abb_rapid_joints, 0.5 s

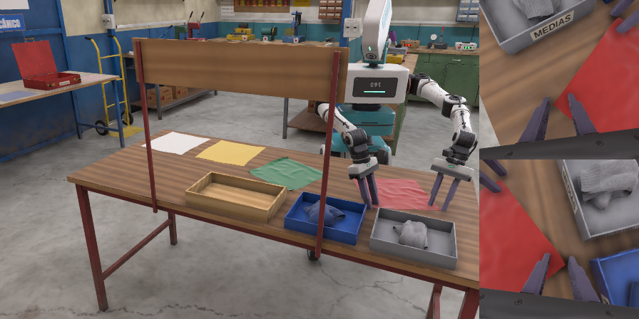R joints 84 8 -94 26 104 -64 -30, 707 -116 818, 24 28 -93, 71 -70 -3, 38. L joints 84 11 -96 31 105 -62 -28, 706 125 818, 25 -28 -93, -70 -71 3, 38. Torso joints 312. Base. Camera 1974 -534 1523, -92 -6 -39, -6 100 0
T_ROB_R: MoveAbsJ [83.5,7.9,-94.5,26.3,104.5,-63.6,-30.1], vmax, fine, tool0;
T_ROB_R: g_MoveTo 38.1;
T_ROB_L: MoveAbsJ [84.2,10.7,-96.4,30.5,105.2,-62.4,-28.4], vmax, fine, tool0;
T_ROB_L: g_MoveTo 38.2;
Set_torso [311.9];
Set_base [0.0,0.0,0.0];

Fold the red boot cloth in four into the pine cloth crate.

T_ROB_R: MoveAbsJ [82.8,6.6,-94.1,24.2,104.5,-63.4,-31.0], vmax, fine, tool0;
T_ROB_R: g_MoveTo 31.9;
T_ROB_L: MoveAbsJ [83.3,9.9,-95.8,28.9,105.4,-62.1,-29.4], vmax, fine, tool0;
T_ROB_L: g_MoveTo 32.1;
